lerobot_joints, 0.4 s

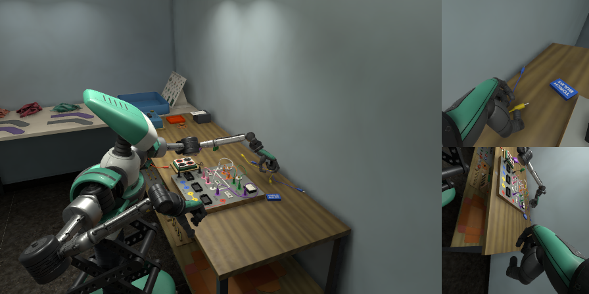R joints 114 95 -74 123 122 -71 -64, 437 -291 1006, 43 -3 -90, 8 100 0, 13, tips 18 28 106, 17 67 108, 7 44 74, -10 40 66, -22 39 60. L joints 76 47 -38 51 85 -66 -2, 702 395 850, 0 -45 -89, -100 -1 1, 12, tips 17 -28 106, 17 -67 108, 7 -43 74, -10 -41 66, -21 -39 59. Torso joints 150. Base. Camera 593 -1097 1667, -9 91 -41, 100 10 0
{"right_j1.pos": 113.7, "right_j2.pos": 95.5, "right_j3.pos": -74.4, "right_j4.pos": 122.7, "right_j5.pos": 122.0, "right_j6.pos": -71.3, "right_j7.pos": -63.7, "right_grip.pos": 13, "right_thumb_x.pos": 17.6, "right_thumb_y.pos": 27.8, "right_thumb_z.pos": 106.2, "right_index_x.pos": 17.3, "right_index_y.pos": 66.8, "right_index_z.pos": 107.5, "right_middle_x.pos": 6.6, "right_middle_y.pos": 43.9, "right_middle_z.pos": 74.3, "right_ring_x.pos": -10.0, "right_ring_y.pos": 40.0, "right_ring_z.pos": 66.0, "right_little_x.pos": -21.6, "right_little_y.pos": 38.8, "right_little_z.pos": 59.7, "left_j1.pos": 76.5, "left_j2.pos": 47.5, "left_j3.pos": -38.0, "left_j4.pos": 50.9, "left_j5.pos": 84.6, "left_j6.pos": -65.7, "left_j7.pos": -2.0, "left_grip.pos": 13, "left_thumb_x.pos": 17.2, "left_thumb_y.pos": -27.6, "left_thumb_z.pos": 106.4, "left_index_x.pos": 17.3, "left_index_y.pos": -66.6, "left_index_z.pos": 107.7, "left_middle_x.pos": 6.5, "left_middle_y.pos": -43.1, "left_middle_z.pos": 74.2, "left_ring_x.pos": -10.3, "left_ring_y.pos": -40.5, "left_ring_z.pos": 66.2, "left_little_x.pos": -21.1, "left_little_y.pos": -39.0, "left_little_z.pos": 59.5, "t1.pos": 149.6, "forward.pos": 0.0, "left.pos": 0.0, "turn_left.pos": 0.0}

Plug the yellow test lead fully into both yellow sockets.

{"right_j1.pos": 113.7, "right_j2.pos": 95.5, "right_j3.pos": -74.3, "right_j4.pos": 122.7, "right_j5.pos": 122.0, "right_j6.pos": -71.3, "right_j7.pos": -63.7, "right_grip.pos": 13, "right_thumb_x.pos": 17.3, "right_thumb_y.pos": 27.1, "right_thumb_z.pos": 106.5, "right_index_x.pos": 17.3, "right_index_y.pos": 67.3, "right_index_z.pos": 107.4, "right_middle_x.pos": 6.6, "right_middle_y.pos": 43.5, "right_middle_z.pos": 73.9, "right_ring_x.pos": -10.0, "right_ring_y.pos": 40.5, "right_ring_z.pos": 66.0, "right_little_x.pos": -21.4, "right_little_y.pos": 38.7, "right_little_z.pos": 59.7, "left_j1.pos": 75.4, "left_j2.pos": 44.9, "left_j3.pos": -37.7, "left_j4.pos": 46.9, "left_j5.pos": 84.0, "left_j6.pos": -62.0, "left_j7.pos": -2.5, "left_grip.pos": 13, "left_thumb_x.pos": 16.8, "left_thumb_y.pos": -27.4, "left_thumb_z.pos": 106.1, "left_index_x.pos": 17.1, "left_index_y.pos": -66.5, "left_index_z.pos": 107.7, "left_middle_x.pos": 6.5, "left_middle_y.pos": -43.1, "left_middle_z.pos": 73.7, "left_ring_x.pos": -10.3, "left_ring_y.pos": -40.5, "left_ring_z.pos": 65.9, "left_little_x.pos": -21.4, "left_little_y.pos": -39.0, "left_little_z.pos": 58.9, "t1.pos": 149.6, "forward.pos": 0.2, "left.pos": 0.0, "turn_left.pos": 0.0}
